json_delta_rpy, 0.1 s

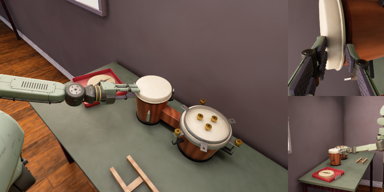R 687 -223 192, 50 -84 -23, -12 20 -97, 30. Base. Camera 122 -303 697, 74 4 -68, 12 -99 7

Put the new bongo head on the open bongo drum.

{"arm": {"position": {"x": -0.6, "y": 0.8, "z": -2.1}, "grip": 0.20}}
